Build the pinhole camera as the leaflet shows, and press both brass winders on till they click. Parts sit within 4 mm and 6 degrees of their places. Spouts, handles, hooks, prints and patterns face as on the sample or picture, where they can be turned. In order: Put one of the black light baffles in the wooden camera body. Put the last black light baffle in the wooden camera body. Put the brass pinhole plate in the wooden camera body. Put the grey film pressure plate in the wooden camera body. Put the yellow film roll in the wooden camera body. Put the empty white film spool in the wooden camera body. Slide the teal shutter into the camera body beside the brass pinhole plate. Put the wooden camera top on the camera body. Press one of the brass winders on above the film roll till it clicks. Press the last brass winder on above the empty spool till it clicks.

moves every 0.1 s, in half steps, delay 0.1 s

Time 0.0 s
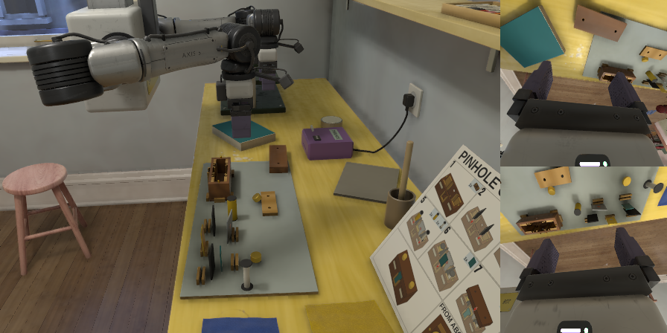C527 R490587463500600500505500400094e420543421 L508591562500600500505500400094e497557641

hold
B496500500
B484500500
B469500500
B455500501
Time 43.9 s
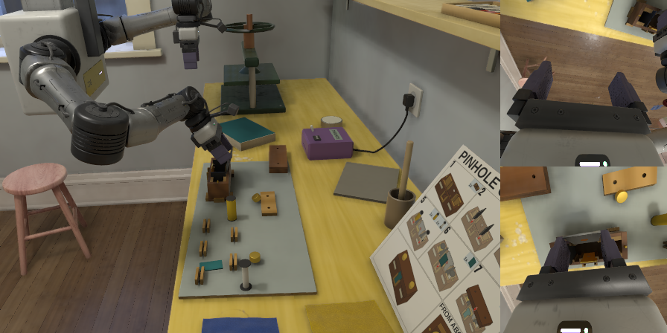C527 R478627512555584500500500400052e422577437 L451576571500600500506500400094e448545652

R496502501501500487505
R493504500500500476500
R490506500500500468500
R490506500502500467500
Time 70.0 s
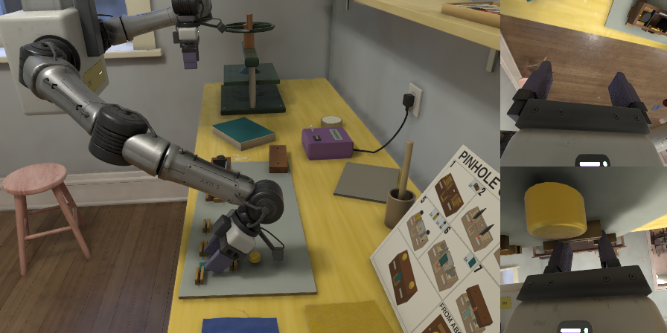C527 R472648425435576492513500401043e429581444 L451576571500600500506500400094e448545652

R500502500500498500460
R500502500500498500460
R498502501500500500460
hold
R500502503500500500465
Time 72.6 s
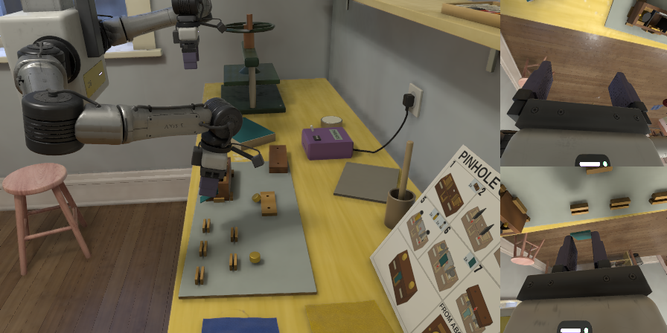C527 R469625461480598495508497400027e406566426 L451576571500600500506500400094e448545652

R493502598504504461500e496498498
R491500596504504461500e504502502
R491502596505504462500e517508510
R491500596504504463500
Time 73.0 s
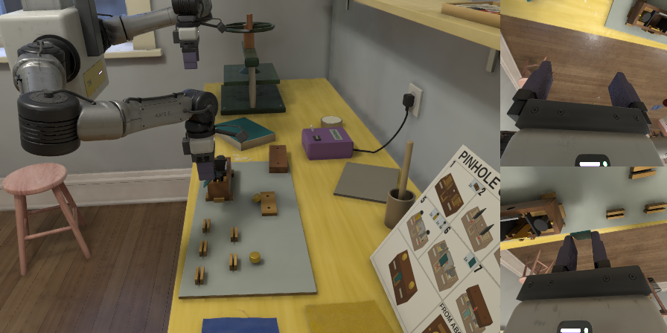C527 R467625481509600498505497400027e405566425 L451576571500600500506500400094e448545652

R493498595503504462500
R495500594503504462500
R492508586503504466500
R493516573504502471500
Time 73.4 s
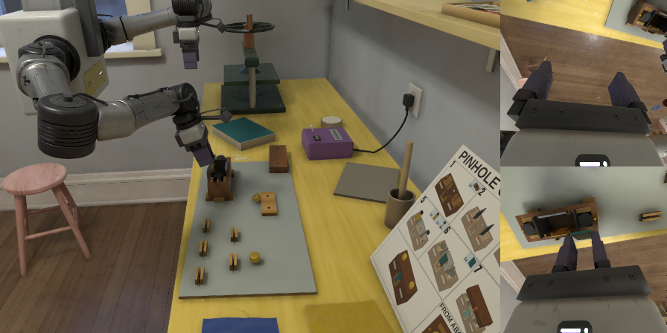C527 R465625501535594499501499400027e412570429 L451576571500600500506500400094e448545652

R496522544502502482500
R498524518501500492500
R501516502
hold
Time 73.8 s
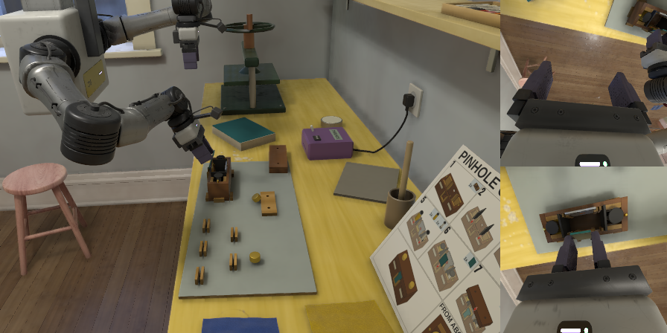C527 R464629512549587500500500400027e419576434 L451576572500600500506500400094e448545652

hold
R500500500
hold
R500502500
R502504499
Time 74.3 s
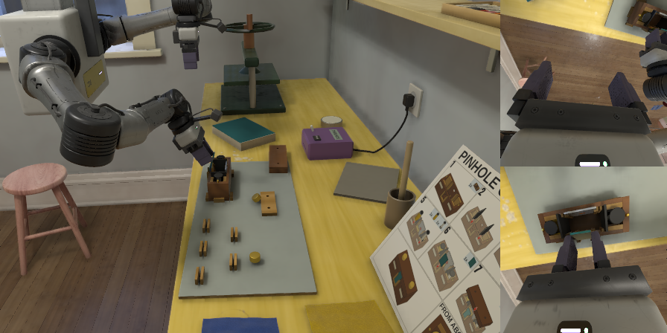C527 R464629512549587500500500400027e418576434 L451576571500600500506500400094e448545652

R502506499
R500506500
R497504500500502500500
R496504501
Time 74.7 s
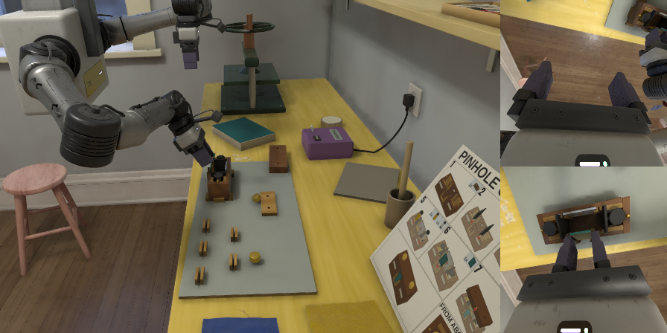C527 R465630511549587500500500400027e418577434 L451576571500600500506500400094e448545652

R494504502
R491506501
hold
R493506500
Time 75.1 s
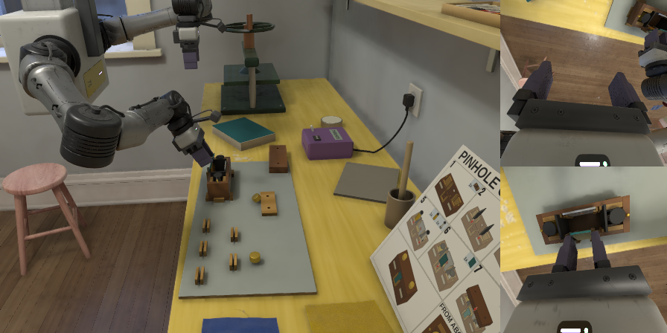C527 R464630512550587500499500400027e418577434 L451576571500600500506500400094e448545652

hold
hold
R496506501
hold
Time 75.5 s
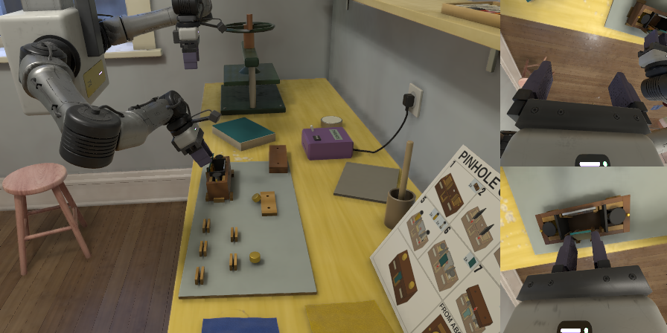C527 R464630512549587500499500400027e418577434 L451576571500600500506500400094e448545652

hold
R496500501
R498494501
R504492499e504486499
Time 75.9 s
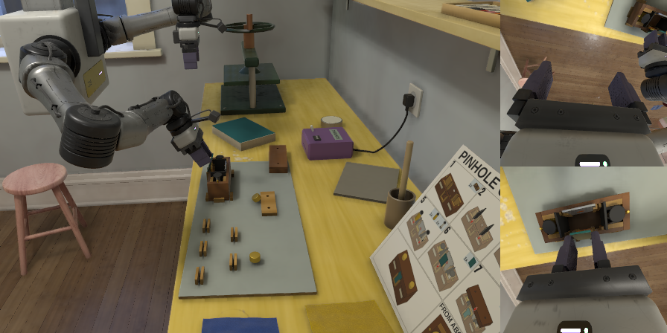C527 R463630512549587500499500400027e418577434 L451576571500600500506500400094e448545652

R512496499e506490501
hold
hold
hold
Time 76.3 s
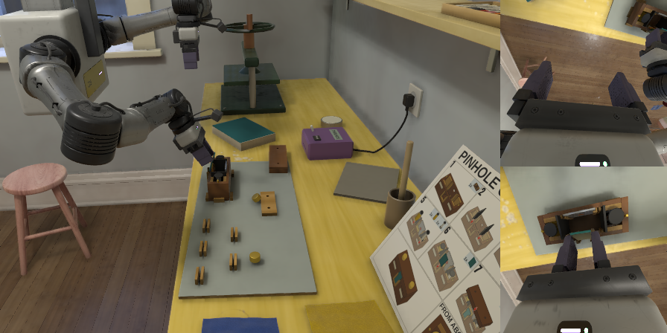C527 R465629511549587500499500400027e419576434 L451576571500600500506500400094e448545652

hold
hold
hold
R498502501500498500500
R498504501
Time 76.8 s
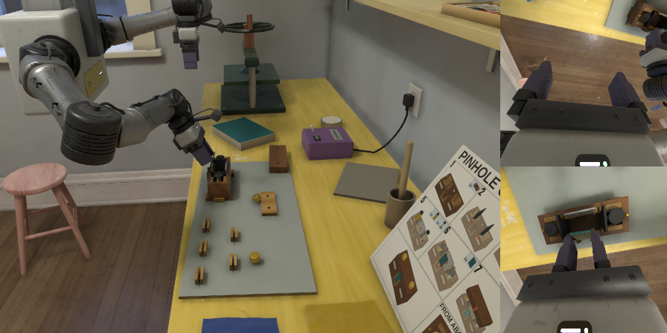C527 R465629512549587500499500400027e419576434 L451576571500600500506500400094e448545652

R500506500
R500506500
R497504500
R493504500
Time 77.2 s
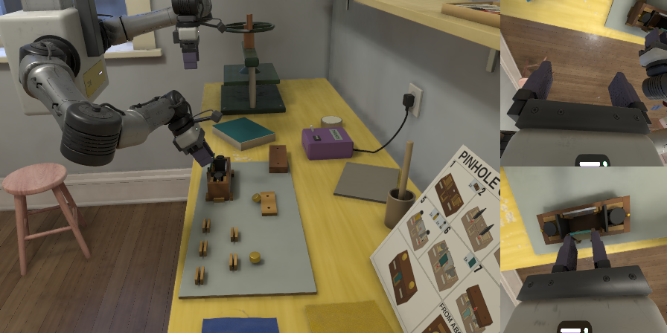C527 R465630512549587500500500400027e419576434 L451576571500600500506500400094e448545652

R491504501500500500500
R491504501
R493506500
R493506500
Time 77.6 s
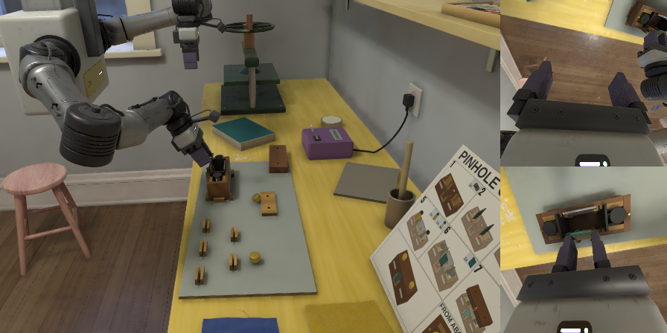C527 R463630512550587500500500400027e418576434 L451576571500600500506500400094e448545652

R493506500
hold
hold
hold
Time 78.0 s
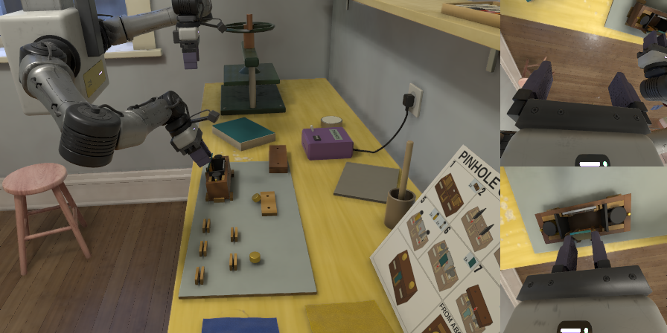C527 R463630512550587500500501400027e418576434 L451576571500600500506500400094e448545652

R497498500
R497494500
R504492499
R512496499
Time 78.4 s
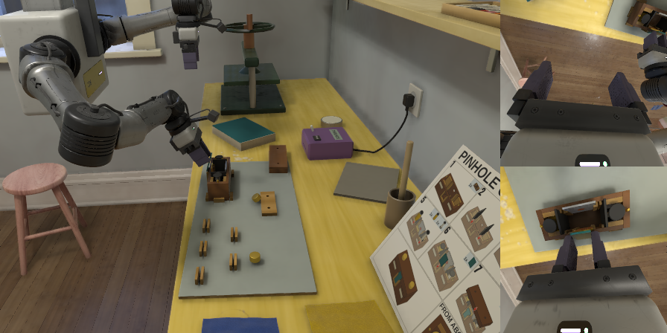C527 R462630512549587501500500400027e418576434 L451576571500600500506500400094e448545652

R512498499
hold
hold
hold
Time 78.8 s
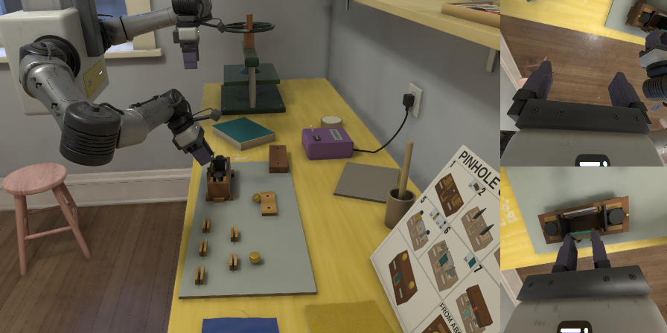C527 R464629512549587500500500400027e418576434 L451576571500600500506500400094e448545652

hold
hold
R503502500
R506504501500500503500
R506506501
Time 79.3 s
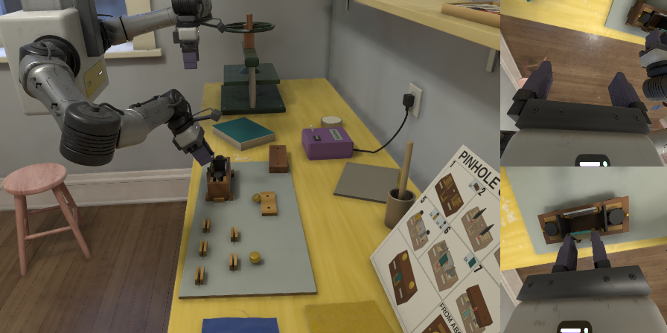C527 R465630512549587500500500400027e418576434 L451576571500600500506500400094e448545652

R503504500
R497504500
R494504499
R493504500
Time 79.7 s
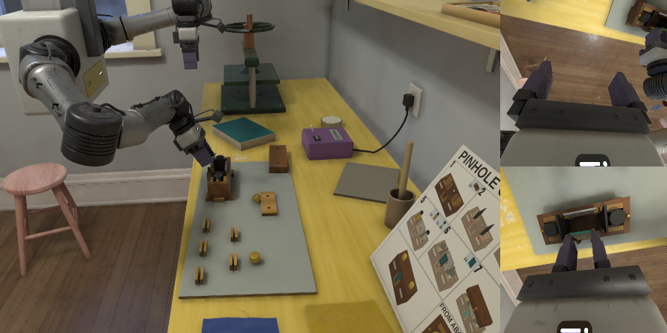C527 R465630512548588500500500400027e419576435 L451576571500600500506500400094e448545652

R491504501
R490506500
R490506500
hold
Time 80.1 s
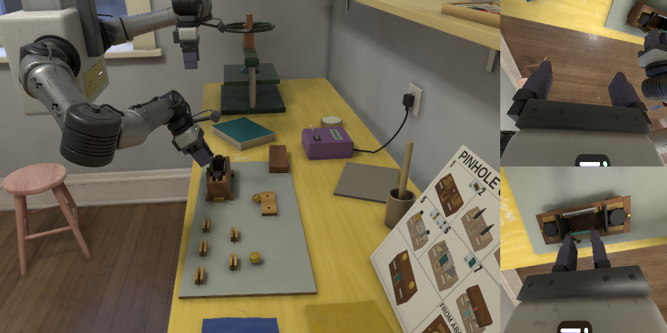C527 R464630512549587500500500400027e418576434 L451576571500600500506500400094e448545652

hold
hold
R497498500
R497494500
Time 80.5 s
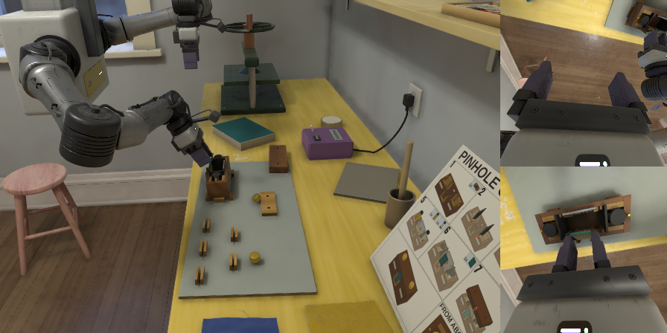C527 R463630512549587500500500400027e418576434 L451576571500600500506500400094e448545652

R503492500
R510496500
hold
hold
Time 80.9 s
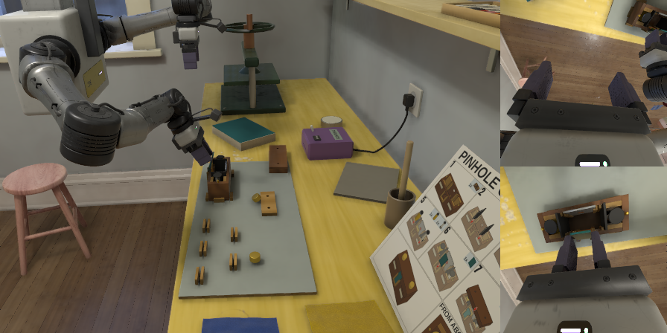C527 R464629512548588500500500400027e418576434 L451576571500600500506500400094e448545652

hold
hold
hold
hold
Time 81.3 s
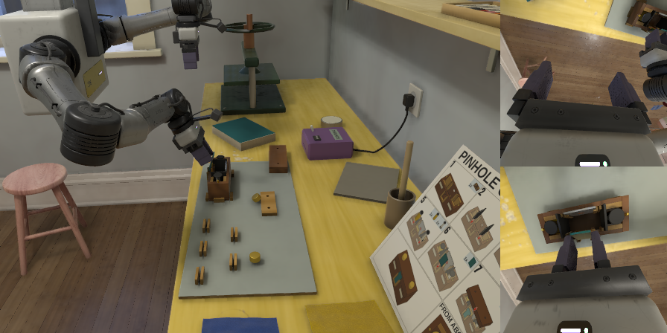C527 R464629512548588500500500400027e419576434 L451576571500600500506500400094e448545652

hold
R497502500502500499500
R497506500
R497506500
R498506501
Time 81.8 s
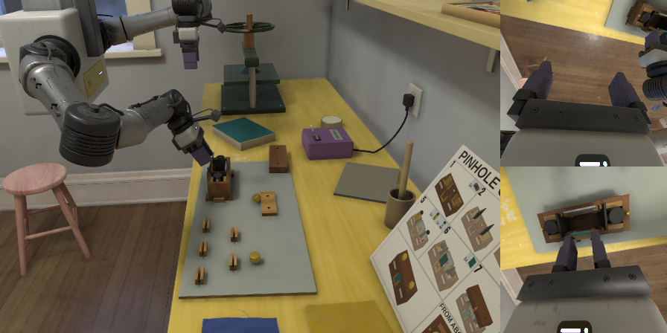C527 R464630512548587501500501400027e418576434 L451576571500600500506500400094e448545652

R497504500
R496504501
R494502499
R493502500
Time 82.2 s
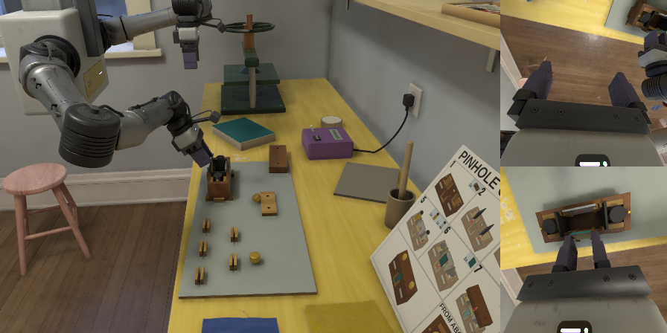C527 R463631512549587501500501400027e418577434 L451576571500600500506500400094e448545652

R493502500
R493502500
hold
hold
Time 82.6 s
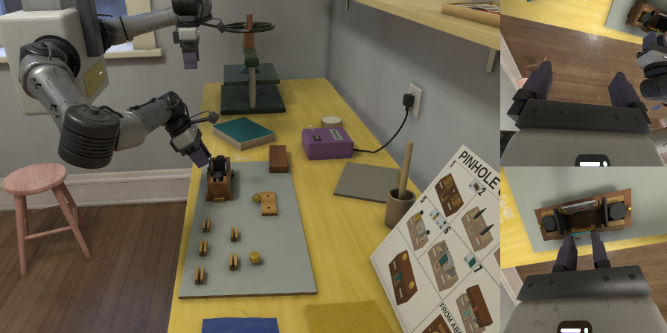C527 R462631512549587501500501400027e418577434 L451576571500600500506500400094e448545652

hold
R500502500501500487505
R502506499499500474500
R500508500499500467500
